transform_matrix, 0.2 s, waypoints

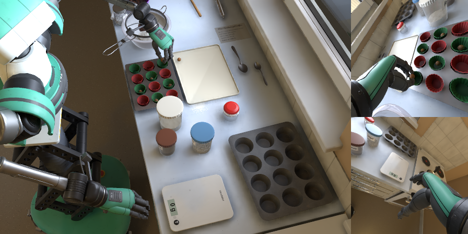R 297 -435 193, 0 0 -100, 100 0 0, 96, tips 15 -12 123, 21 106 124, 4 106 125, -13 107 122, -28 104 102. L 460 288 57, 0 0 -100, -74 67 0, 10, tips 15 -34 124, 23 -60 125, 6 -58 125, -10 -41 62, -22 -39 56. Base. Camera 421 -931 1338, 4 58 -82, 99 -10 -2
right matrix: 0.000 1.000 0.000 0.297 1.000 0.000 0.000 -0.435 0.000 0.000 -1.000 0.193; gripper: 0.096; thumb: 0.015 -0.012 0.123; index: 0.021 0.106 0.124; middle: 0.004 0.106 0.125; ring: -0.013 0.107 0.122; little: -0.028 0.104 0.102
left matrix: -0.672 -0.741 0.002 0.460 -0.741 0.672 0.000 0.288 -0.002 -0.002 -1.000 0.057; gripper: 0.010; thumb: 0.015 -0.034 0.124; index: 0.023 -0.060 0.125; middle: 0.006 -0.058 0.125; ring: -0.010 -0.041 0.062; little: -0.022 -0.039 0.056
base: 0.000 0.000 0.000

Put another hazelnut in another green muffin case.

right matrix: 0.000 1.000 0.000 0.297 1.000 0.000 0.000 -0.435 0.000 0.000 -1.000 0.192
left matrix: -0.677 -0.736 0.003 0.460 -0.736 0.677 0.003 0.289 -0.004 0.000 -1.000 0.048; gripper: 0.013; thumb: 0.015 -0.033 0.124; index: 0.023 -0.062 0.125; middle: 0.006 -0.060 0.125; little: -0.021 -0.039 0.057
